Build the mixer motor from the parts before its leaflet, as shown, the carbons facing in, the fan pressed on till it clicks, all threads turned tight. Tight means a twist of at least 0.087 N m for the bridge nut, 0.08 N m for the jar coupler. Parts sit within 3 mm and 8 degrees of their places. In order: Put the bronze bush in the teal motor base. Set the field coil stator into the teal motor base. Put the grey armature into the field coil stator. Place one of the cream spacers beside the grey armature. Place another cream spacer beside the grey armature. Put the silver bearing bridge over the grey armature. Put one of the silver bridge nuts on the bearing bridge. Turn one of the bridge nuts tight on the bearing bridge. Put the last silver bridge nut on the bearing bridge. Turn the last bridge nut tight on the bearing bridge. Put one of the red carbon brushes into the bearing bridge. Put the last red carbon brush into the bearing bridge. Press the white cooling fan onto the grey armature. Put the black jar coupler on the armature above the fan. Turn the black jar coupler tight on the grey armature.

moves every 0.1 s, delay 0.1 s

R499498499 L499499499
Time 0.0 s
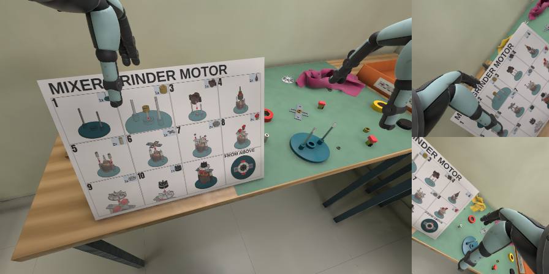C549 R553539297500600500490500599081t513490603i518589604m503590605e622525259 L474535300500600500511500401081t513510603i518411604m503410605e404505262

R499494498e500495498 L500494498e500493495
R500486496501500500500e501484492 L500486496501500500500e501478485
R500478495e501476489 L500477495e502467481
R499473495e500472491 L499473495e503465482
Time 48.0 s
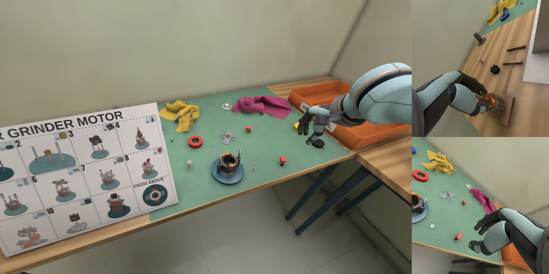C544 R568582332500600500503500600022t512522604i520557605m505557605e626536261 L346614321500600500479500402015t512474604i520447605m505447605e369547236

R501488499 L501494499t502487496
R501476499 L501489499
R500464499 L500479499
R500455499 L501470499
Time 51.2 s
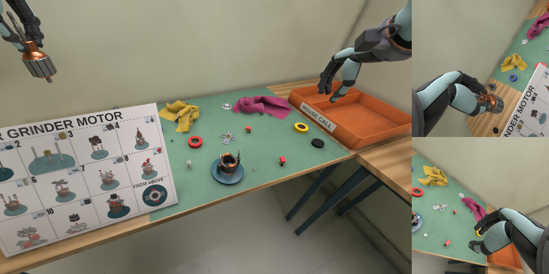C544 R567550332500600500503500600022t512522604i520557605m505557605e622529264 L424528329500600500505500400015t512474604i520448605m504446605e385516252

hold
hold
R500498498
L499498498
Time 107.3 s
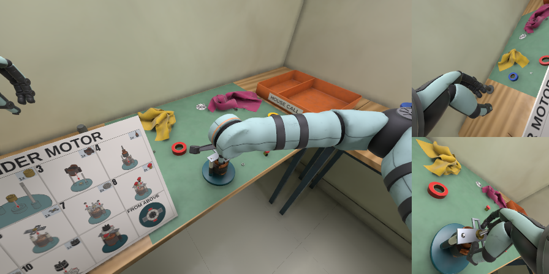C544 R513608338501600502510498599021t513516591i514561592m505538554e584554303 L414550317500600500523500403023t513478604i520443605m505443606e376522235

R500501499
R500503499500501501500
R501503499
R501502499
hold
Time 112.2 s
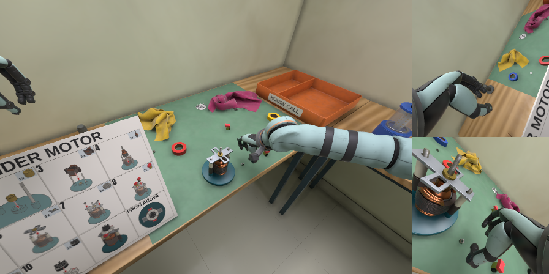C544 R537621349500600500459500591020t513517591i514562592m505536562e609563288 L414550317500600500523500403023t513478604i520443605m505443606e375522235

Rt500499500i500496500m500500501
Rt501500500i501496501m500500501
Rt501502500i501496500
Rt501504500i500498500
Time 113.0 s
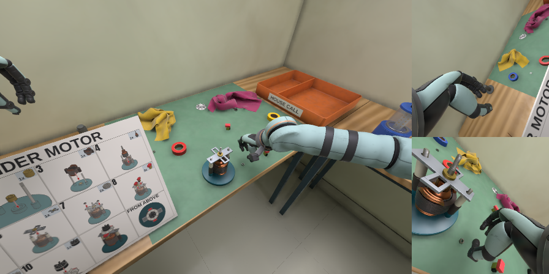C544 R537621349500600500459500591014t514520590i514557591m505536563e609563288 L414550317500600500523500403023t513478604i520443605m505443606e375522235

Rt500502500i500498499m500500499
Ri499502501m500500501
hold
hold
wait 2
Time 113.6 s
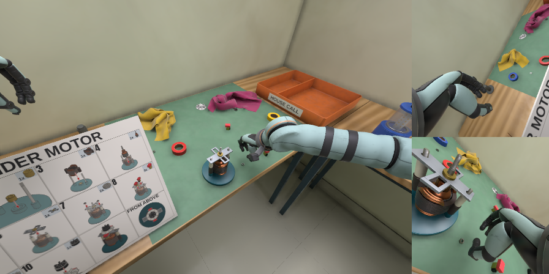C544 R537621349500600500459500591012t514522590i514557592m505537562e609563288 L414550317500600500523500403023t513478604i520443605m505443606e375522235

R500499498500498500500
R500502498500494500500
R500505497500490501500
R499509495500487501500
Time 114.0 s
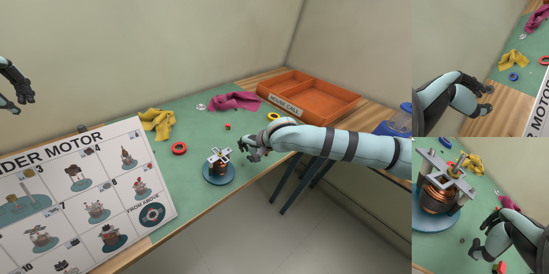C544 R537622348500600500453500588012t514522590i514557592m505537562e609563288 L414550317500600500523500403023t513478604i520443605m505443606e376522235

R498513495500485500500e500502500
R499517496500486500500
R500518498500490500500
R500517498
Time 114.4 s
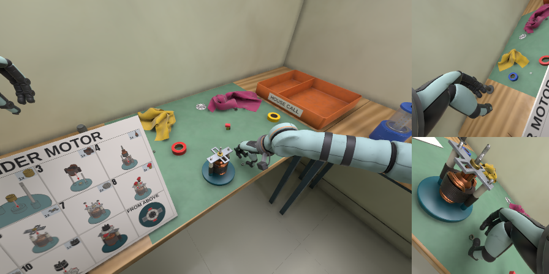C544 R536630347500600500435500576012t514522590i514557592m505537562e609566288 L414550317500600500523500403023t513478604i520443605m505443606e375522235

R500512499500499500500
R500504499
hold
hold
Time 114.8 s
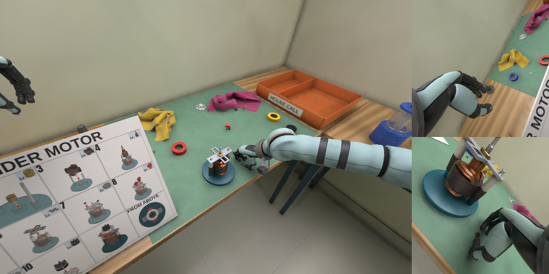C544 R536633347500600500434500575012t514522590i514557591m505537562e609568288 L414550317500600500523500403023t513478604i520443605m505443606e375522235

Rt500502501i500498501
Rt501504501i501496501
hold
Rt500504500i500496501
Ri500496501
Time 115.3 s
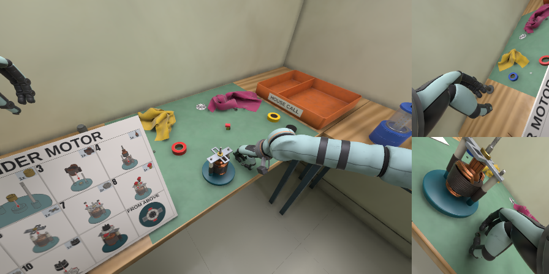C544 R536633347500600500434500575007t514525591i515553591m505537562e609568288 L414550317500600500523500403023t513478604i520443605m505443606e376522235

Rt500502500i500496501
Rt500502500i500496500
Rt500502500i500496500
Rt500502500i500496501
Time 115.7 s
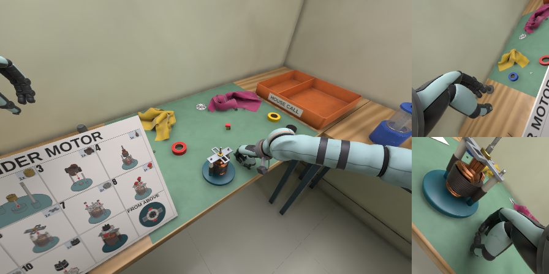C544 R536633347500600500434500575002t514528590i515549591m505537562e609568288 L414550317500600500523500403023t513478604i520443605m505443606e376522235

Rt500499500i500499500
Rt501503498i501497498m500500498
Rt501507496i501494496m500500497
Rt501509496i501493496
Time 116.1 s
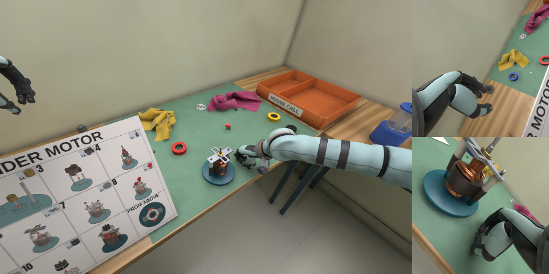C544 R536633347500600500434500575001t515529589i516547590m505537561e609568288 L414550317500600500523500403023t513478604i520443605m505443606e376522235

Ri501492496m500500497
hold
Rt501509496m500500497
hold
R501500499
R501496499m500500498
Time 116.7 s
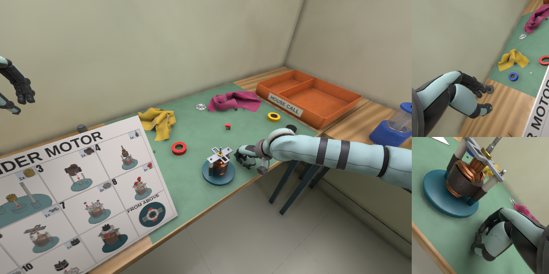C544 R536633347500600500434500575001t515529590i515548590m505537557e609568288 L414550317500600500523500403023t513478604i520443605m505443606e376522235

R501492499
R500486499
R499481498m500500498
R497473497500498500500
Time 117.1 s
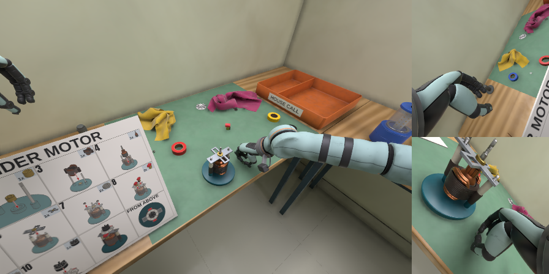C544 R536628347500600500434500575000t515529590i515548591m505537555e609565287 L414550317500600500523500403023t513478604i520443605m505443606e375522235

R494466496499495501500
R488462494499491501500
R483460492499488501500m500501499
R481461491498486501500
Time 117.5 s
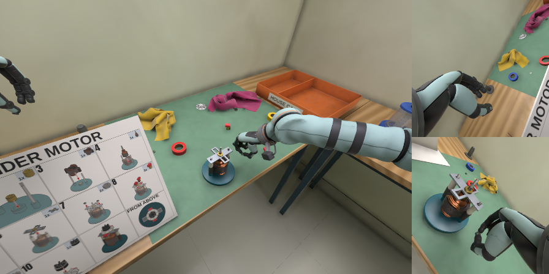C544 R532614345499600499427500568000t515529590i515548591m505537553e610559288 L414550317500600500523500403023t513478604i520443605m505443606e375522235

R480463490498485501500
R478470490498484501500
R477478490498484501500
R477486489498483501500
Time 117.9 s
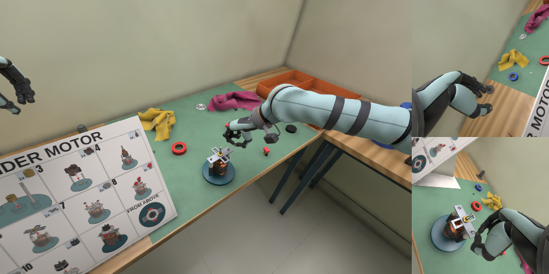C544 R521599340499600496411500547001t515529590i515548591m505538553e605553292 L414550317500600500523500403023t513478604i520443605m505443606e376522235

R477492489497483501500
R477496489497483501500
R477499489498484501500
R478506490498485501500
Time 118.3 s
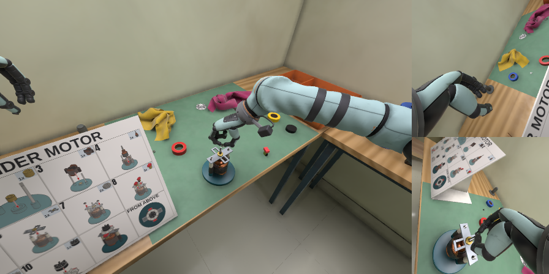C544 R511598335499600492402501522001t515529590i515548591m505538553e597555297 L414550317500600500523500403023t513478604i520443605m505443606e376522235

R481513491498486501500
R489516494499492501500
R497515497500497500500
R500509498
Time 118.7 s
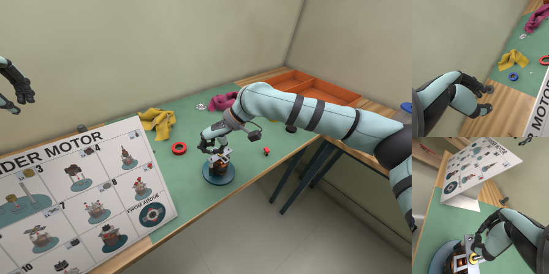C544 R505604333499599490400500509001t515529590i515548591m505538553e592560300 L414550317500600500523500403023t513478604i520443605m505443606e376522235

R501502499
hold
hold
R501500499500501501500
R502502499
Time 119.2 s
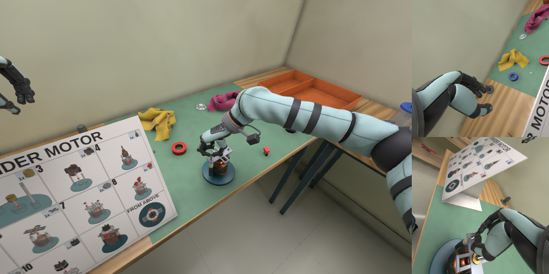C544 R505606333500599490400500508001t515529590i515548591m505538553e592562300 L414550317500600500523500403023t513478604i520443605m505443606e376522235

hold
hold
R501501499
R501502499
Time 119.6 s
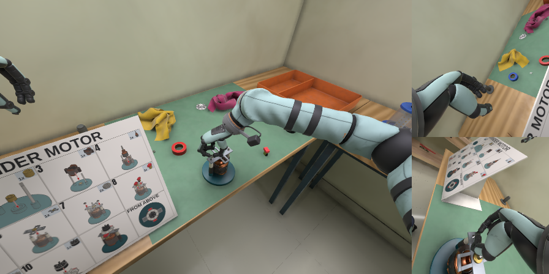C544 R506606333499599490400500509001t515529590i515548591m505538553e592562300 L414550317500600500523500403023t513478604i520443605m505443606e376522235

R500503499
R500503499
R501501499
hold
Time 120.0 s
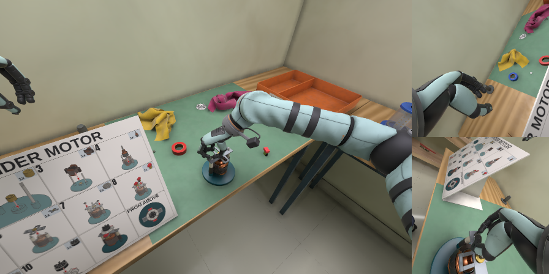C544 R506608333499599490400500509001t515529590i516547591m505538553e592563300 L414550317500600500523500403023t513478604i520443605m505443606e376522235

hold
R501498499500515500500
R502498499500530500500
R502499498500538500500
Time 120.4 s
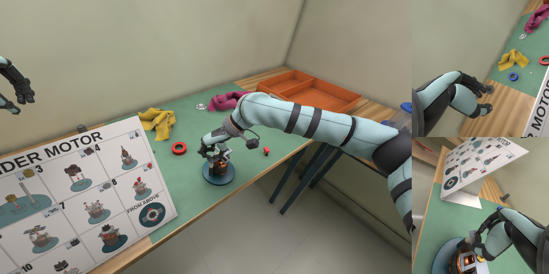C544 R506608333498599490403500525001t515529590i515547591m505538553e595561298 L414550317500600500523500403023t513478604i520443605m505443606e376522235

R502499498500542500500
R502499498500546501500
R502499497500548501500
R502499497501549500500
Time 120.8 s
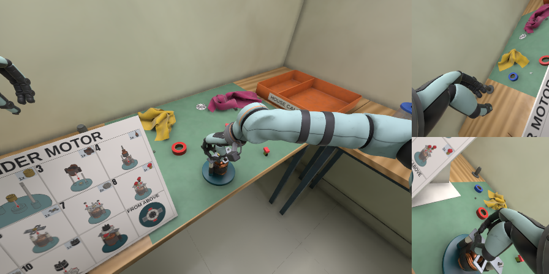C544 R506608333493599493432500573001t515529590i515548591m505538553e596556298 L414550317500600500523500403023t513478604i520443605m505443606e376522235

R501499497501549500500
R501499497500547500500
R500499497500544500500
R500499498500541499500e459482512
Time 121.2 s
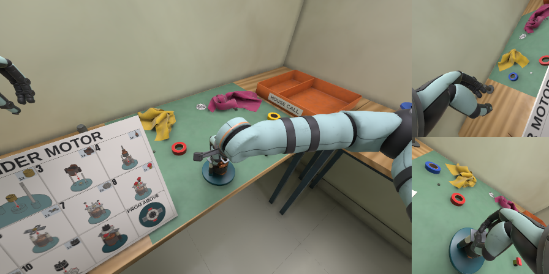C544 R507608333489599500499500600001t515530590i515548591m505538553e586553303 L414550317500600500523500403023t513478604i520443605m505443606e376522235

R500499498500535499500
R500499498501520499500
R501499499500507499500t501508497i502490495
hold
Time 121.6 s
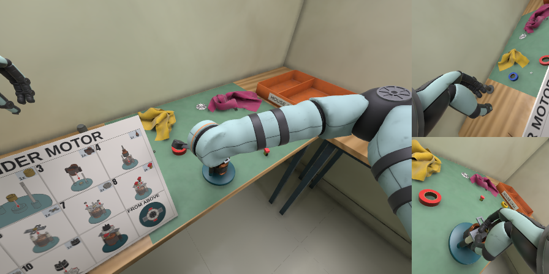C544 R507608333491599506546499589001t514530590i515548591m505538552e572545306 L414550317500600500523500403023t513478604i520443605m505443606e376522235

hold
Rt500506497i501493496
Rt500502499i500498499
Rt500499500i500501500
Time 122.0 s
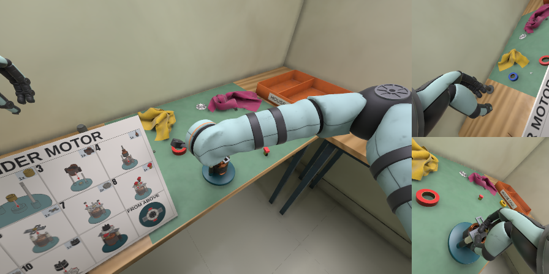C544 R507608333491599505547500588001t514529590i515547591m505538552e572545306 L414550317500600500523500403023t513478604i520443605m505443606e376522235

Ri500502500
Rt500498500i500503500
Rt500497500i500503500
Rt500494501i499506500m500500502
Rt500495500m500499505
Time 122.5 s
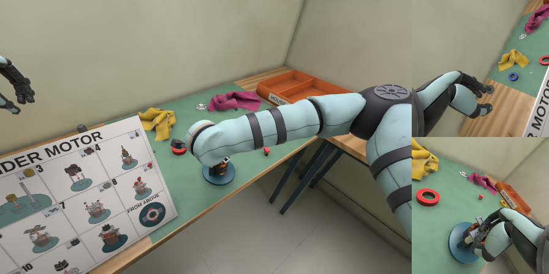C544 R507608333491599505547500588005t514526590i515551591m505538552e572545306 L414550317500600500523500403023t513478604i520443605m505443606e376522235

Rt500498500m500499507
Rm500500505
R501498500500497500500m500500504
R501498501499484498500m500500505
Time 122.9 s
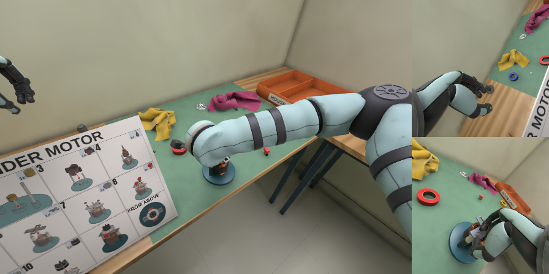C544 R507608332491599505546499589010t514523590i514555591m505536558e572545306 L414550317500600500523500403023t513478604i520443605m505443606e376522235

R502499501498470496500m500501505
R502499502499460495500m500501506
R501498501500455495500m499502504
R500498500501451494500m499500500
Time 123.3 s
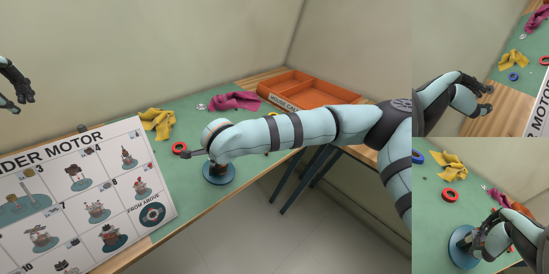C544 R507609333497600500499500600010t514524590i514555592m505536564e580551304 L414550317500600500523500403023t513478604i520443605m505443606e376522235

R499498500502448493500m500500498
R499499499504447494500
R499499499505448495500
R500499499506450497500m500500499
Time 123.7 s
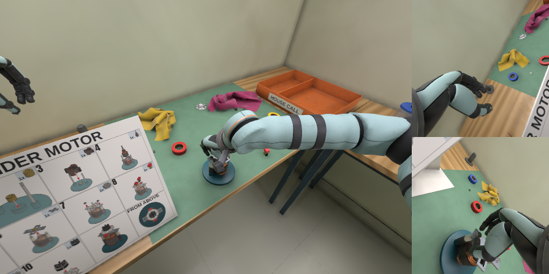C544 R506609333507600506429501570010t514524590i515555592m505537563e592555300 L414550317500600500523500403023t513478604i520443605m505443606e376522235

R500499499506452498500
R500499499506457499500
R500498499505464500500
R500498499503478501500
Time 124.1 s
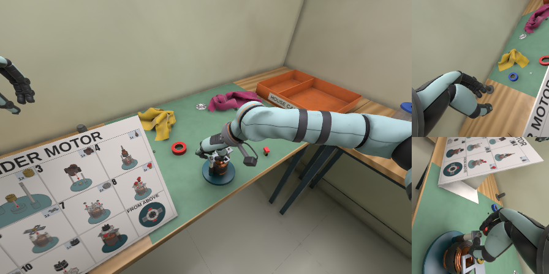C544 R506609333501598519400500503010t514524590i514555592m505537562e596558298 L414550317500600500523500403023t513478604i520443605m505443606e376522235

hold
hold
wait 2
R501499499
R501500499
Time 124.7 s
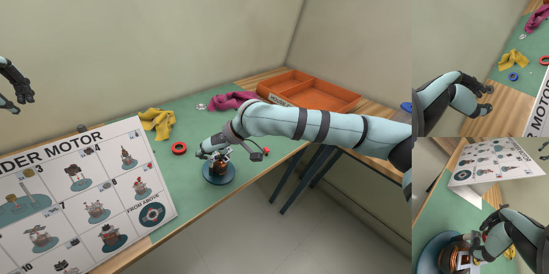C544 R506609333499598520400499496010t514524590i514555592m505537562e596559298 L414550317500600500523500403023t513478604i520443605m505443606e376522235

hold
R501499499
R501498499
hold
Rt500502500i500497500
Rt500505500i500495500
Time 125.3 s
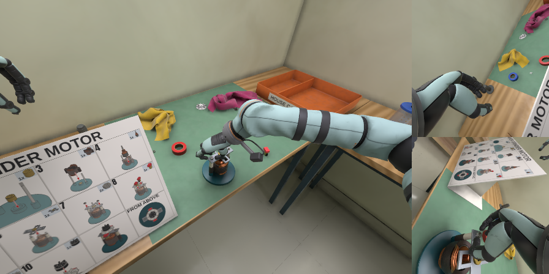C544 R506609333499598520400499496009t514524590i515555592m505537562e596559298 L414550317500600500523500403023t513478604i520443605m505443606e376522235

hold
Ri500495500
Rt500500501i500495500
Rt500496500i501495500
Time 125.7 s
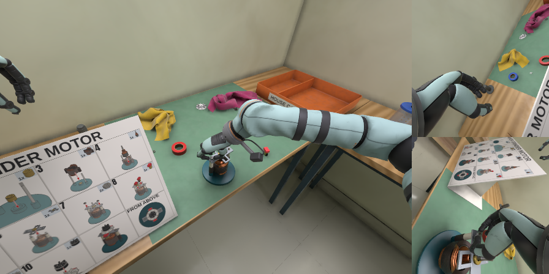C544 R506609333499598520400499496003t514527591i515549592m505537562e596559298 L414550317500600500523500403023t513478604i520443605m505443606e376522235

Ri501495500
Rt500501499i500498499
Rt501506498i501496497m500500498
Rt501509497i501494496m500500497
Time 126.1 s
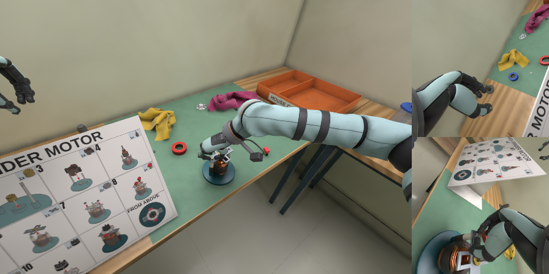C544 R506609333499598520400500496003t514526590i516547592m505537562e596559298 L414550317500600500523500403023t513478604i520443605m505443606e376522235

Ri501494496
Rt501507497i501493496m500500497
R501498499500502500500
R501498499500513500500i501493497m500500497
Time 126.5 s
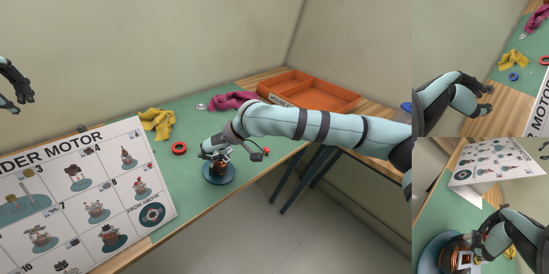C544 R506609333499598520400500498000t515529590i516546591m505537558e596559298 L414550317500600500523500403023t513478604i520443605m505443606e376522235

R501499499500526500500
R502499499500534500500m500500497
R502499499500538500500
R502499500500541500500
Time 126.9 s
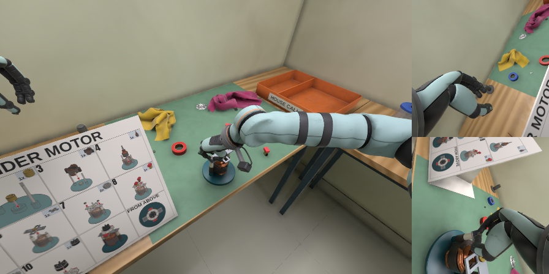C544 R506609333507598518407500537000t514529590i516546591m505537555e596556298 L414550317500600500523500403023t513478604i520443605m505443606e376522235

R502499500500543500500m500501498
R502499499501545500500
R502499499501546499500
R502499499500545499500
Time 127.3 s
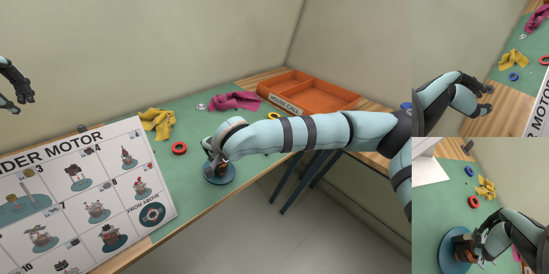C544 R507609333516598509451500587001t515529590i516546591m505538553e587554302 L414550317500600500523500403023t513478604i520443605m505443606e376522235

R502499499500544499500
R502499499500542499500e459479507
R502499498500539499500
R502499498500536499500
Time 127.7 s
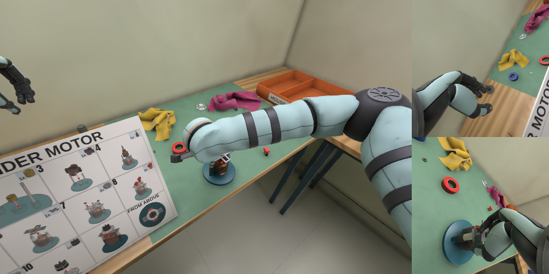C544 R508609333519598496521500598001t515528590i516545591m505538553e566544307 L414551317500600500523500403023t513478604i520443605m505443606e376522235

R502499498500531499500
R502498499500518500500
R501498499500506500500
hold
